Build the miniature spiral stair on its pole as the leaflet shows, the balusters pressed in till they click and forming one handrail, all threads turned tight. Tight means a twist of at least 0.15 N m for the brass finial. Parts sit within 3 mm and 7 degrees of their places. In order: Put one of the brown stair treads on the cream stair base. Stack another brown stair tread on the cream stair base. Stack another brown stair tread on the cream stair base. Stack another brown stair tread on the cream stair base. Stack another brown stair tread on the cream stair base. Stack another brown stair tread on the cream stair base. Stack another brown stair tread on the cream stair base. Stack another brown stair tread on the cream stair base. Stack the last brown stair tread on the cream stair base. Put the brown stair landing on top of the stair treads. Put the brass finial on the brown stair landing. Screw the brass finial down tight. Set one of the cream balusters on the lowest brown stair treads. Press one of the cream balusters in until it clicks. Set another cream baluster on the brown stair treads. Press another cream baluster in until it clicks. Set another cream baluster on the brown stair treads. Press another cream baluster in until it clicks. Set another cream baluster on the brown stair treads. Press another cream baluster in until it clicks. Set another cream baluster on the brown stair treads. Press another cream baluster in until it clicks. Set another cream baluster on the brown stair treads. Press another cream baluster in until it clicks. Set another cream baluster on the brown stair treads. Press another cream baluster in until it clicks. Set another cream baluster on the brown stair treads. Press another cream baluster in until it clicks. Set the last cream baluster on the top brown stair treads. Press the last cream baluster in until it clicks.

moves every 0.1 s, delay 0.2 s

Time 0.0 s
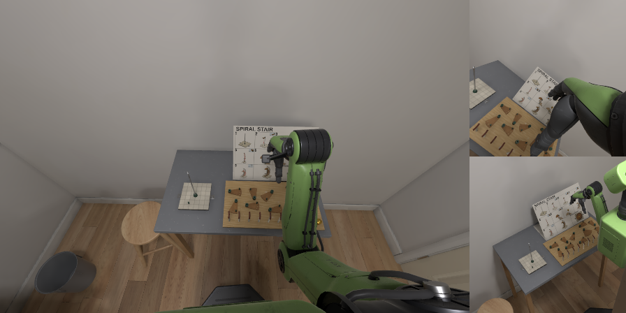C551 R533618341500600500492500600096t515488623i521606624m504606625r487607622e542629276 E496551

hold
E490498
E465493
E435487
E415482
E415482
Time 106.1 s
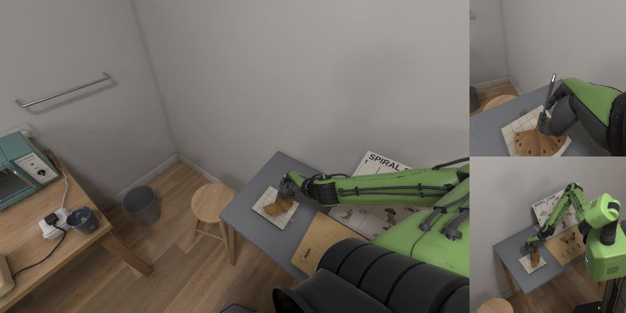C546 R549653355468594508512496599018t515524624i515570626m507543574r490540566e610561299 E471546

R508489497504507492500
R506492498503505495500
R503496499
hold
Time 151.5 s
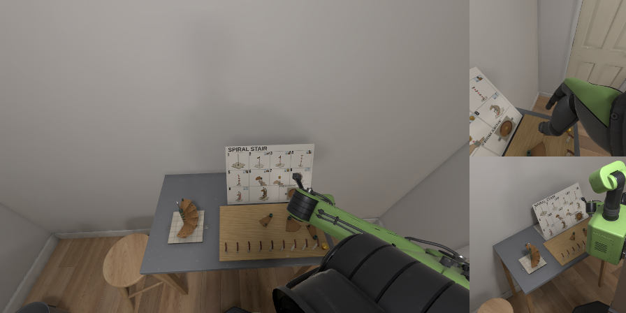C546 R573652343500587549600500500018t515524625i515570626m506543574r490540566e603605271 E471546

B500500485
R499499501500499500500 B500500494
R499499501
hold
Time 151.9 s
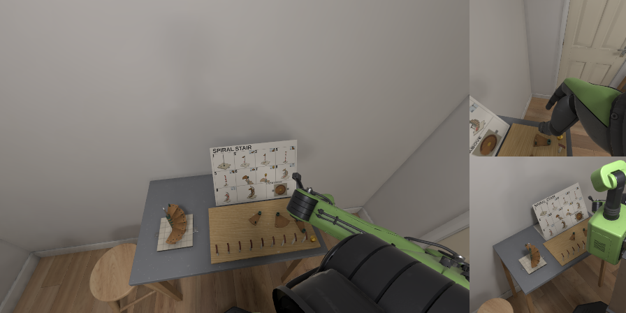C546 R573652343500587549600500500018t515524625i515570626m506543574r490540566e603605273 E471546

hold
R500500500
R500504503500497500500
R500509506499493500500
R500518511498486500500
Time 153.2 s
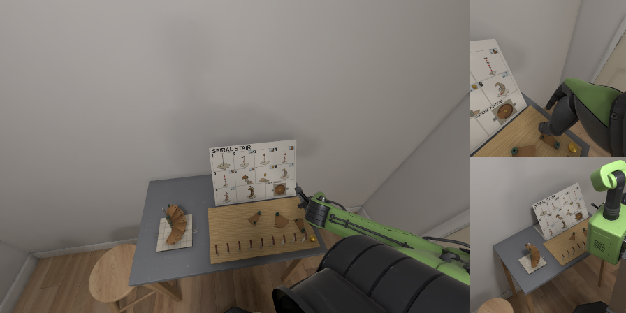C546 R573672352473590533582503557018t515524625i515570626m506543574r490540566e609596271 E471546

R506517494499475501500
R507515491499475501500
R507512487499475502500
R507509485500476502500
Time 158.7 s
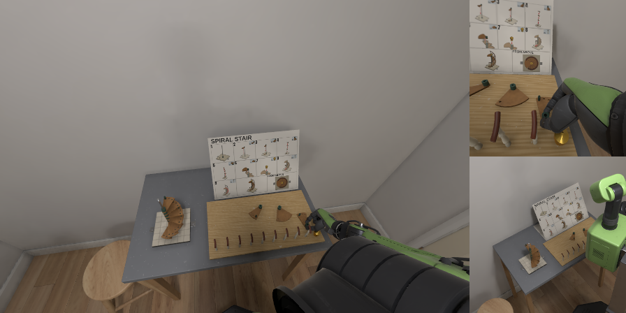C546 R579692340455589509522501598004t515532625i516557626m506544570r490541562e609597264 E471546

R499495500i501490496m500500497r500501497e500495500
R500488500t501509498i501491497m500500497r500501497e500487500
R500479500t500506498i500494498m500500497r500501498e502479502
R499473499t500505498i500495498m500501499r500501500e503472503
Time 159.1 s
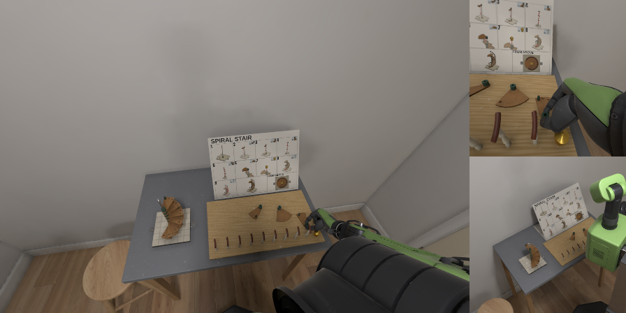C546 R579692340455589508522502598003t515532625i516557626m506544567r490541558e610596264 E471546

R500472499m500500501r500500502e503472503
R500474499t501506499m500500502e501474501
R500477499m500500502e500478500
R500479499e499480499
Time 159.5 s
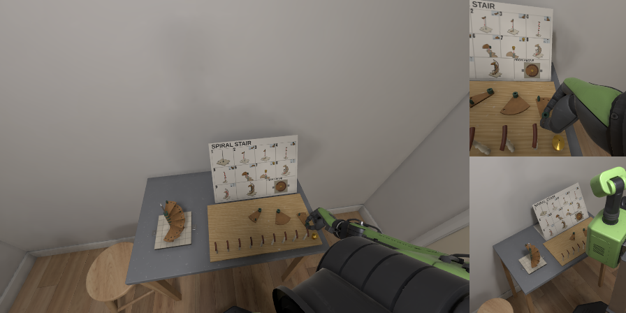C546 R579691340455589507521503598004t515532624i516558625m506544566r490542558e611594265 E471546

R500483500e496485496
R500490500e496492496
hold
hold
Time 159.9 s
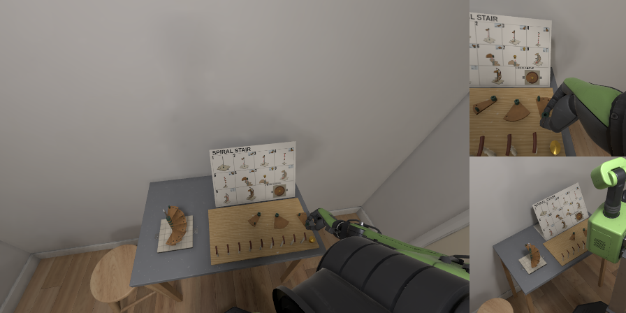C546 R579692340455589508522502598004t515532625i516558625m506544567r490542559e610597264 E471546

hold
hold
R491496506500502499500
R482492513501505499500
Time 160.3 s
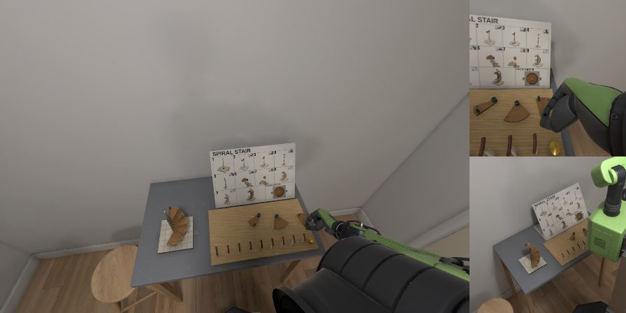C546 R579692340455589509522502598004t515532625i516558625m506544567r490542559e610597263 E471546

R471486520501508500500
R464481524501511500500
R460475524501512500500
R462470521501513500500t501507498i501494498r500500501
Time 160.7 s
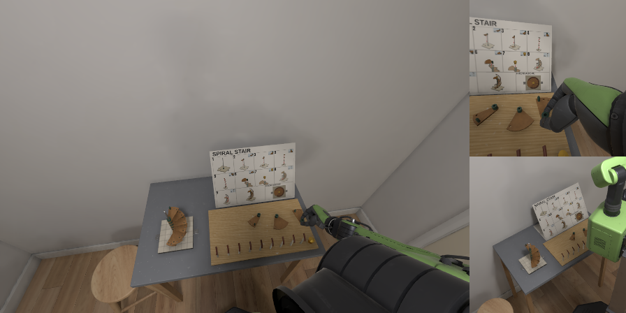C546 R571688346456589513530501595004t515532625i516558625m506544567r490542559e608600265 E471546

R465466517501513501500t501508498i501493498
R467464514501512501500i501492498m500500499r500500499
R469461510501512501500t501509497i502490497m500500498r500501498
R472460506501512501500t501510497i502489497m500500497r500501497
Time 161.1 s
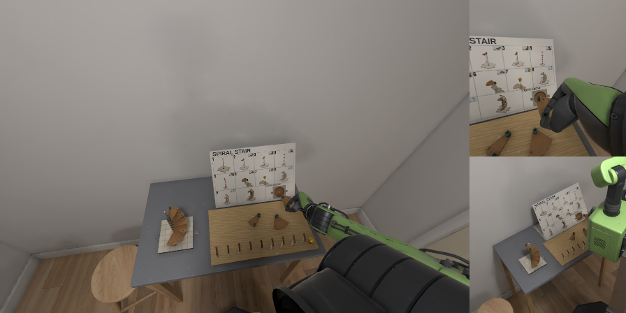C546 R555675355459588523548500588004t515533625i516558626m506544567r490542560e604604268 E471546

R476460502501512502500t501511497i502489496
R481463499501511502500m500501498r500501498
R487472498500508501500
R492482497500505501500
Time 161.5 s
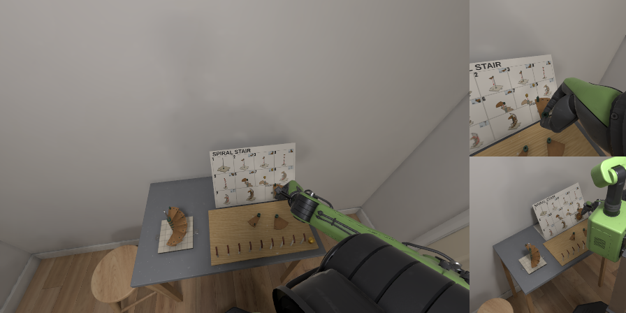C546 R544658357462587531562500578003t515533624i516557626m506544564r490543557e600608272 E471546

R496491498t501510497i501492497m500500499
R499496500500501500500t501506498i500495498m500499500r500499501
Rt501505499i500495499m500499502r500499502
R499500500m500499503r500499503
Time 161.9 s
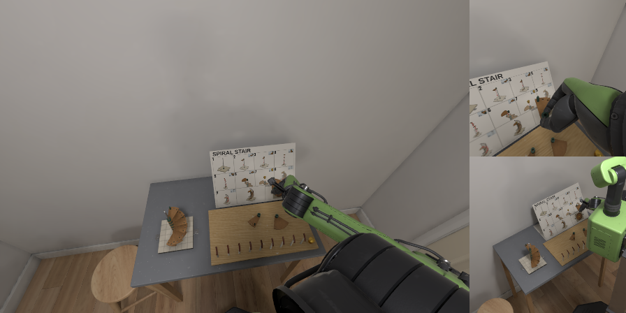C546 R541651356463587534567500574004t515533624i516558625m506545563r490543556e598610273 E471546

Rm500499503
Rr500499502
B500500505
B500500516
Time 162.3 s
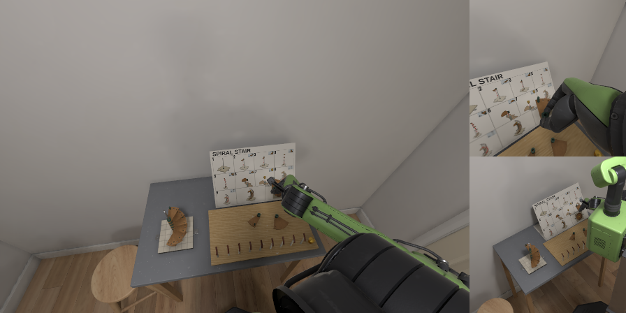C546 R541651357463587534568500574004t515532625i516558626m506544566r490542559e598610273 E471546

B500500529
R498500501 B500500540
B500500550
B500500560
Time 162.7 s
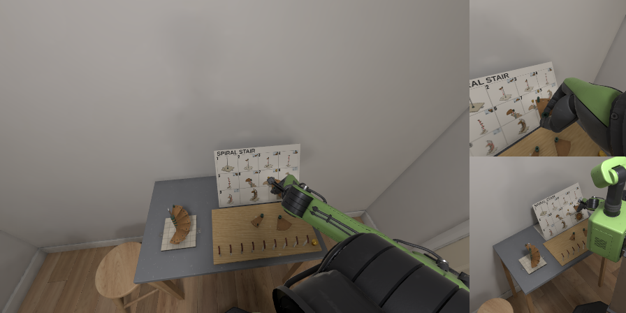C546 R541651357463587534567500574004t515532625i516558626m506544567r490541560e597610274 E471546

B500500567
R499500500 B500500573
B500500577
B500500580
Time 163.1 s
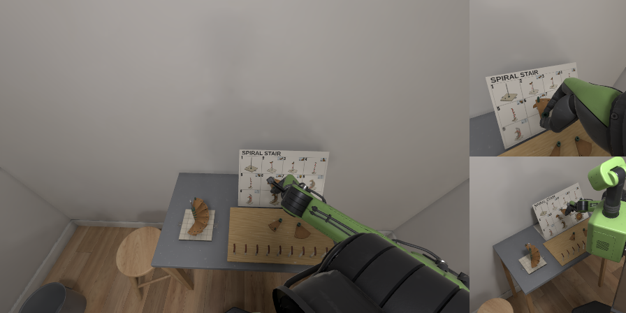C546 R541651357463587533567500574004t515532625i516558626m506544567r490541560e596611275 E471546

B500500580
B500500580
B500500577
B500500572
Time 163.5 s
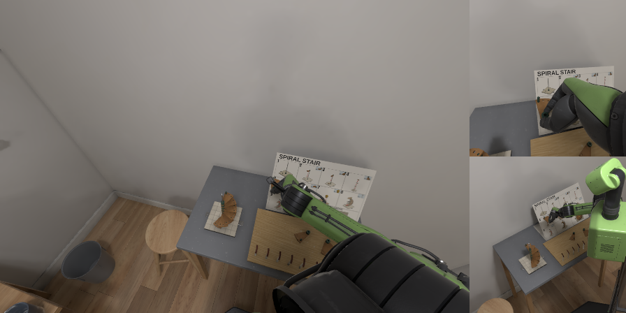C546 R541652357463587533568500574004t515532625i516558626m506544567r490541560e597611272 E471546

B500500565
B500500558
B500500549
B500500538
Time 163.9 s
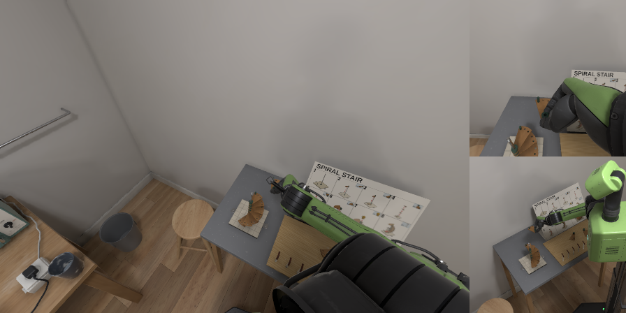C546 R541652357463587533568500574004t515532625i516558626m506544567r490541560e596611274 E471546

R501500499 B500500527
B500500515
R502500499
hold
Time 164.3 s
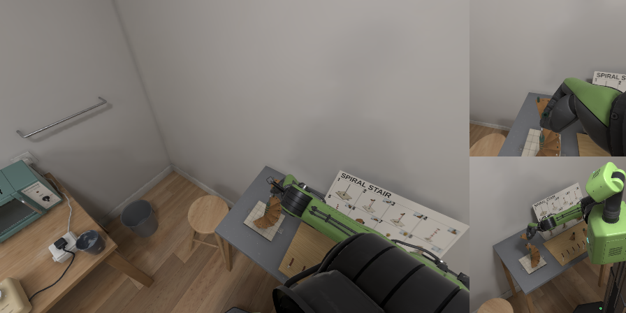C546 R541652357463587533568500574004t515532625i516558626m506544567r490541560e598611273 E471546

hold
hold
hold
R500487500502501500500
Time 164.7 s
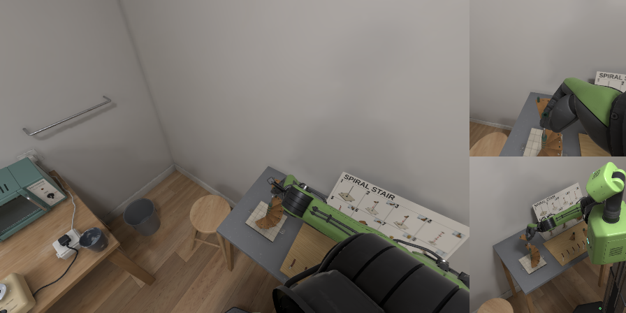C546 R541652357463587534567500574004t515532625i516558626m506544567r490541560e598610273 E471546

R500474499504501499500
R500473498504501499500
R500479498503501499500
R499488499
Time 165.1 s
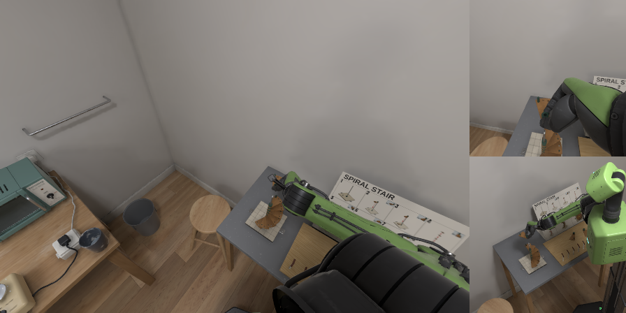C546 R541643356465585538569496573004t515532625i516558626m506544567r490541560e601605276 E471546

hold
hold
hold
hold
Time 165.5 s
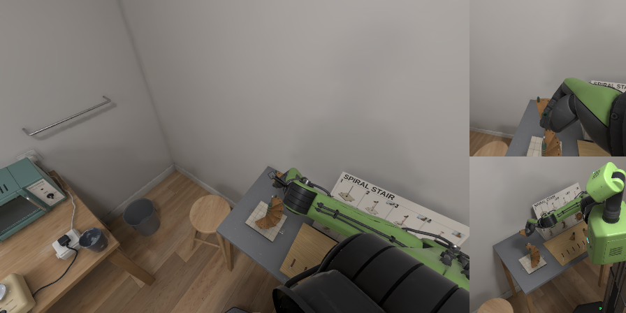C546 R541641356465585539569495572004t515532625i516558626m506544567r490541560e602604277 E471546

R500505500e500505500
R500513500e500513500
R500521500e499521499
R500525500e499524499
R499525500e499525499
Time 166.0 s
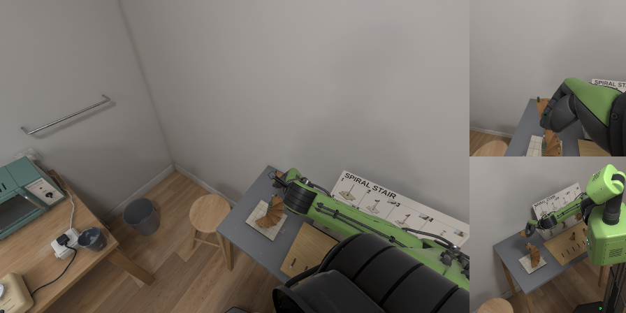C546 R542641356465585539569495572004t515532625i516558626m506544567r490541560e602603277 E471546

R499522499t499505499i501494498m500500501e500523500
R500514499e501517501
R500506499
hold
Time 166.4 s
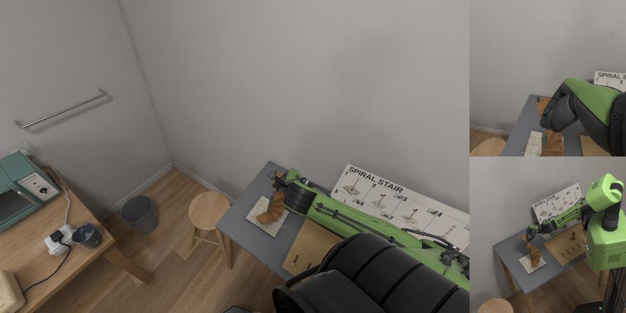C546 R541641356465585539569495572004t514532625i516557626m506544567r490541560e602604277 E471546

Rt502506498
R500500500
hold
R500499500
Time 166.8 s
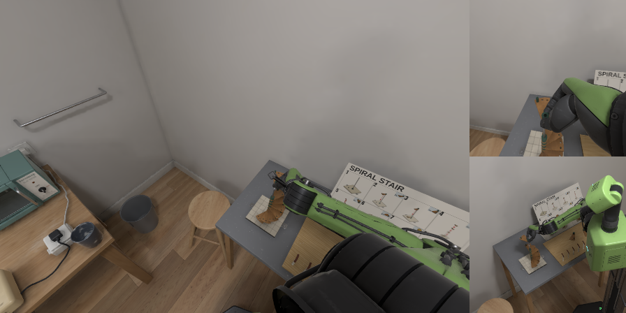C546 R541641356465585539569495573004t514532625i516557626m506544567r490541560e602604277 E471546

R500493500e500495500
R499486500e499487500
R499482500e499483500
R500484500e500484500
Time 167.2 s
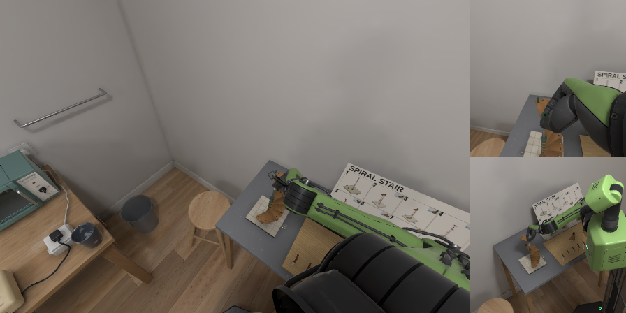C546 R541641356465585539569495572004t515532624i516557626m506544567r490541560e602604277 E471546

R500491500
hold
hold
hold
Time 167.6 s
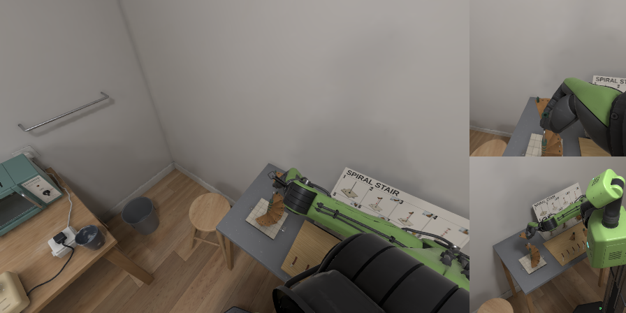C546 R541641356465585539569495572004t515532624i516557626m506544567r490541560e602604277 E471546

R500499500
R500500500
R500511500498503503500
R500524500496505505500
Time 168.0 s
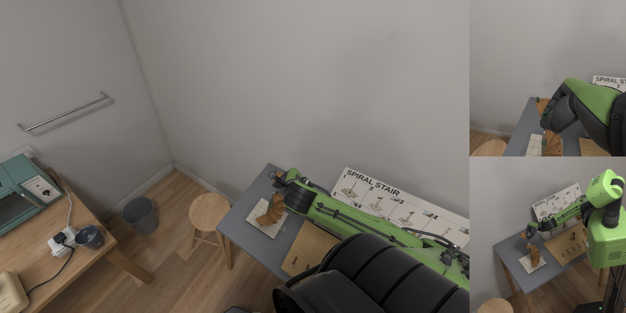C546 R541640356465585539569495572004t515532624i516557626m506544567r490541560e602604277 E471546

R500521500497505505500
R500509500
hold
hold
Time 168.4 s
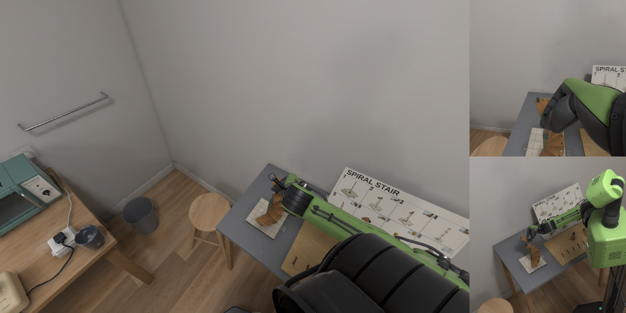C546 R541648356462585538573502568004t515532624i516557626m506544567r490541560e599609274 E471546

R500501500
R500506500e499507500
R499512500e499513500
R499513500e499515500
R500508500
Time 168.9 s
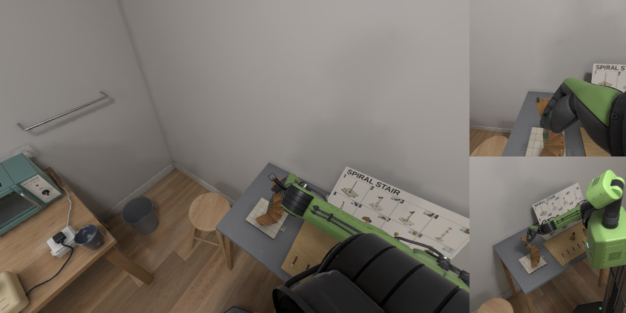C546 R541648356462585538573502568004t515532624i516557626m506544567r490541560e599609274 E471546

hold
hold
hold
hold
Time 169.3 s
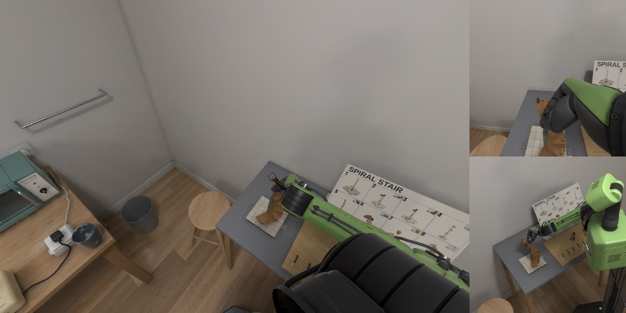C546 R541648356462585538573502568004t515532624i516557626m506544567r490541560e599609274 E471546

R500504500e499504500
R499511500e499512500
R499519500e499520500
R500524500e499524499
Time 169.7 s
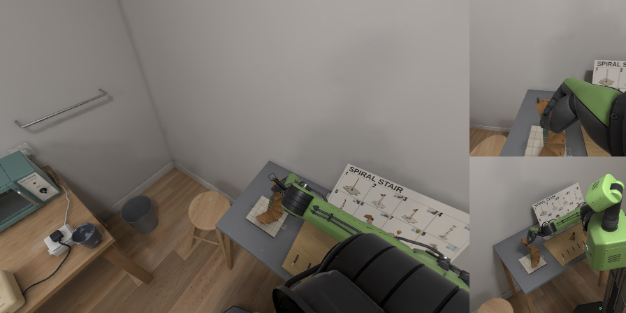C546 R541648357462585538573502568004t515531624i516557626m506544567r490541560e599609274 E471546

R500525500e500524499
R500521500e500521500
R500513500e500513499
hold
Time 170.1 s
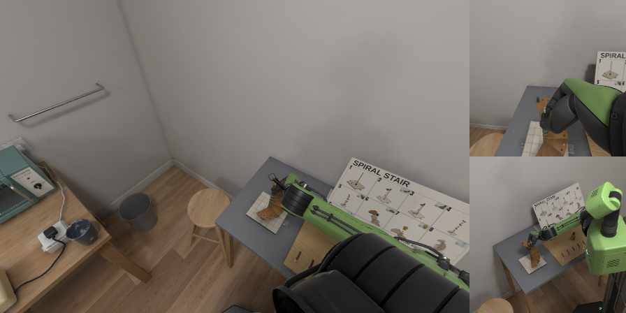C546 R541648356462585538573502568004t515531624i516557626m506544567r490541560e599609274 E471546

hold
R500498500500498499500
R500496500501497499500
R500495500501497499500
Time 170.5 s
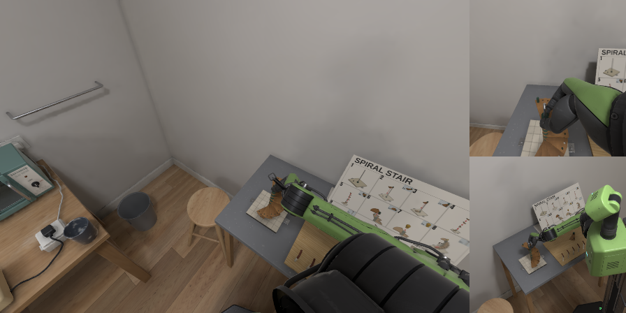C546 R541647356462585537572502569004t515531624i516557626m506544567r490541560e599609274 E471546

R500496500501498499500
R500498500
hold
hold
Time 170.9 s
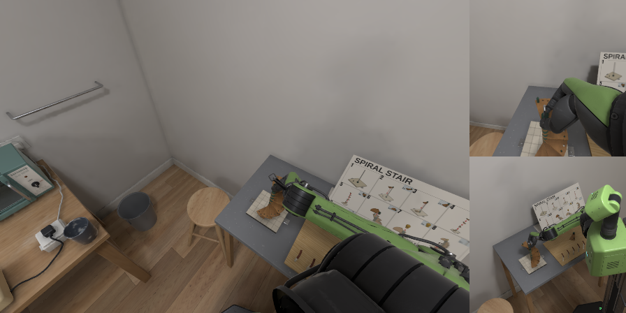C546 R541646356462585538570500571004t515531624i516557626m506544567r490541560e601606275 E471546

R500502500
R500507500e500506500
R500512500e501512500
R500513500e501512501
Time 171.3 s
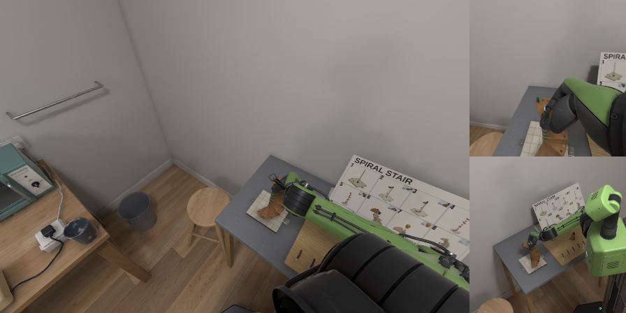C546 R541646356462585537570500571004t515531624i516557626m506544567r490541560e601607275 E471546

hold
hold
hold
hold
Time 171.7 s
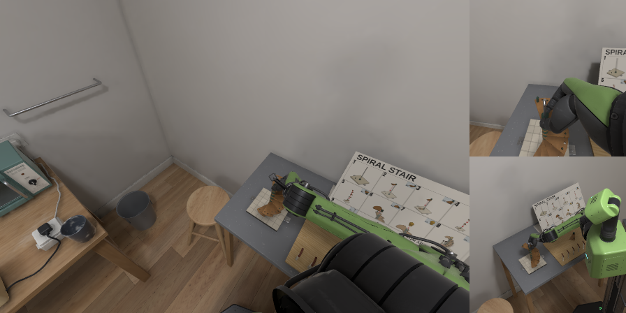C546 R541646356462585538570500571004t515531624i516557626m506544567r490541560e601606275 E471546

Rt500505499i500497499
Rt500502500i500499500
Rt500499500i500501500
Rt500498500i500502500
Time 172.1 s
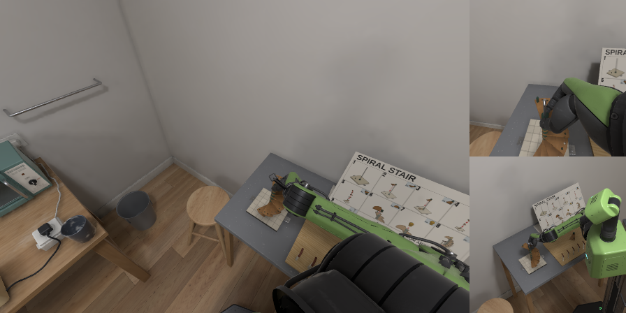C546 R541646356462585538570500571005t515531625i516557626m506544567r490541560e601606275 E471546

Rt500497500i500503500
Rt500496500i499505500
Rt500493500i499511500m500500502r500499503
Rt500496500i499511500m500499504r500499505
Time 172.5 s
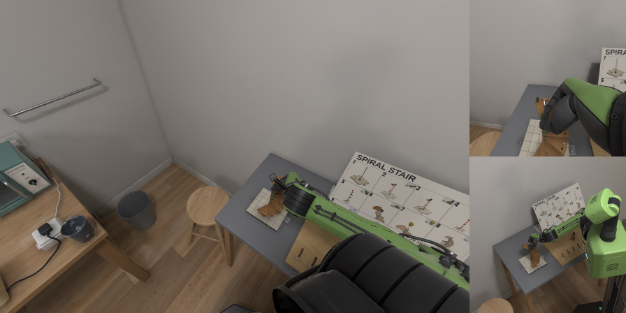C546 R541646356462585538570500571009t515527625i516560626m506544568r490541560e601606275 E471546

Rt500499500i499510500r500499505
Ri500504500m500499503
Ri500501500m500500502r500500502
Ri500499500m500500502
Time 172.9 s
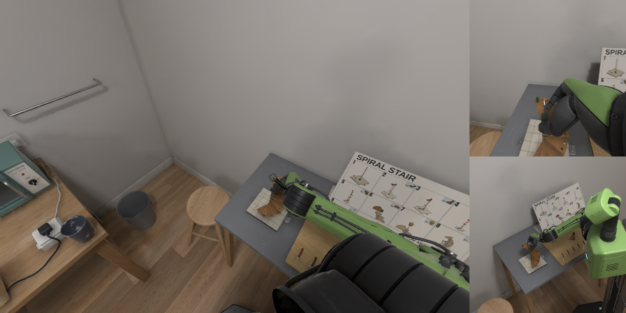C546 R541646356462585538570500571018t515524625i515571625m506543572r490540565e601606275 E471546

Ri500498500m500501502
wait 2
R499498500
R499491500e500491500
R500483500e500482500
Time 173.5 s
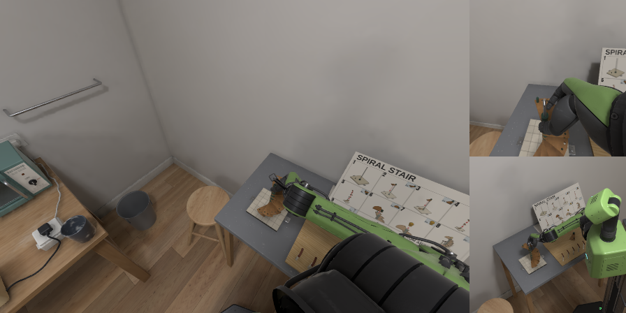C546 R541646356462585538570500571017t515524625i515569626m507543574r490540566e601606275 E471546

R500476500e501476501
R500475500e501475501
R500477500e501476500
R500484501e500482499
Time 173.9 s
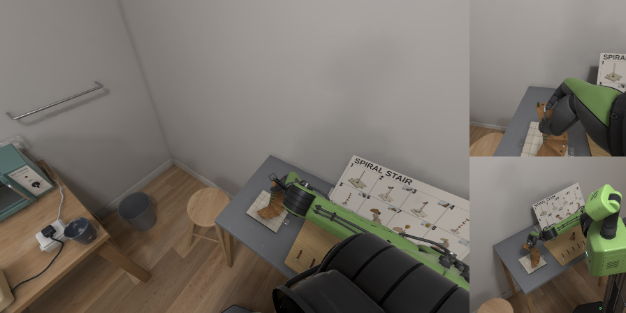C546 R541645356462585538570499571017t515524625i515569626m507543574r490540566e601605275 E471546

R500493501
hold
hold
hold
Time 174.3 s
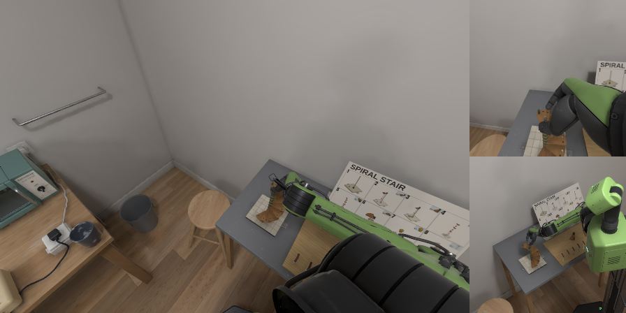C546 R541646357462585538570500571017t515524625i515569626m507543574r490540566e601607275 E471546

hold
R502495497501500500500
R505491494
R510488492502500499500
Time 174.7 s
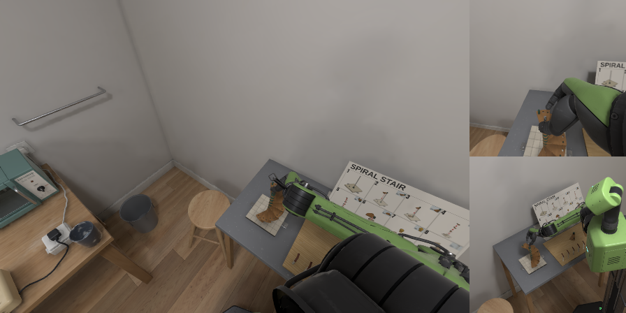C546 R542645356462584538570499571017t515524625i515569626m507543574r490540566e602605275 E471546

R513489491501499499500
R513502494499495498500
R514519500497490497500
R517535504495487496500
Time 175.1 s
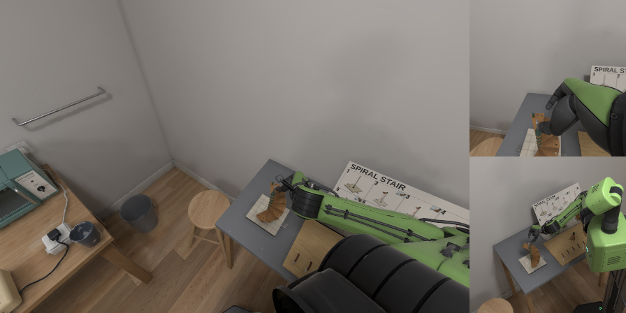C546 R546642353463585538568497573017t515524625i515569626m507543574r490540566e610589281 E471546

R521545505495485495500
R526549502495483495500
R531548497495482495500
R535545492496483495500
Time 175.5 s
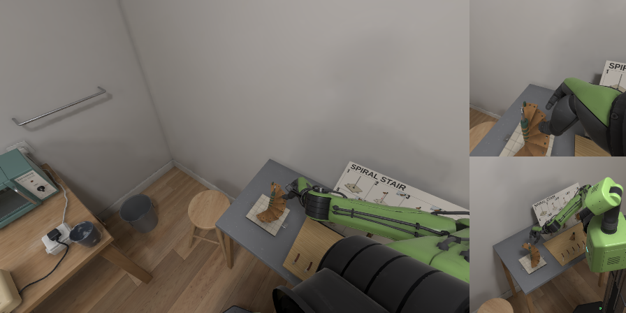C546 R555660354462589524551499586017t515524625i515569626m507543574r490540566e613586279 E471546

R538541488496483496500
R540537484497483496500
R542533480498484497500
R543529475498484497500
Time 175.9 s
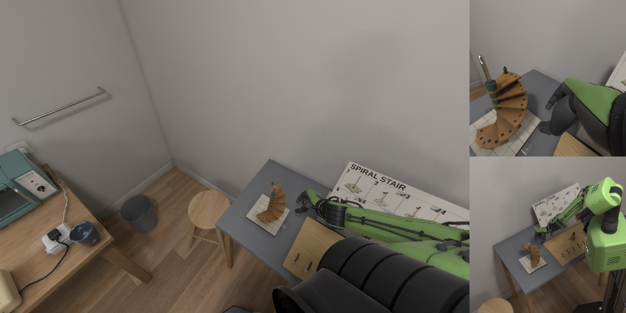C546 R571678349464593509527501596017t515524625i515569626m507543574r490540566e614586274 E471546

R544524472499484497500
R544519469499485498500
R544514466499486498500
R543509464500486498500
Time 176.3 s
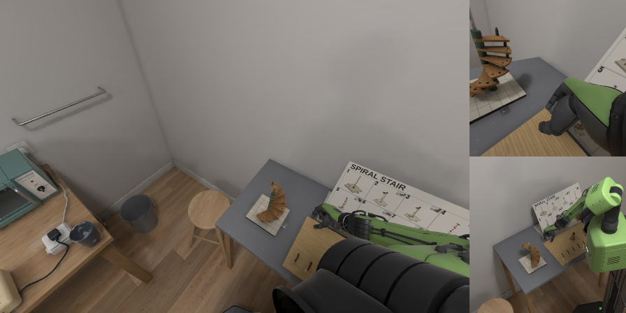C546 R590689338466594499504502600017t515524625i515569626m507543574r490540566e614586269 E471546

R543505462501486499500
R542500461501486499500
R540496459501487499500
R536493461501488499500
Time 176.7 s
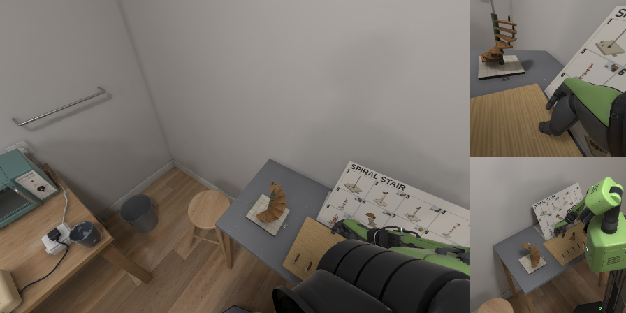C546 R609691322469595493484502599017t515524625i515569626m507543574r490540566e615586265 E471546

R531491464501489500500
R523491472501492500500
R515493481501495500500
R507496491500497500500
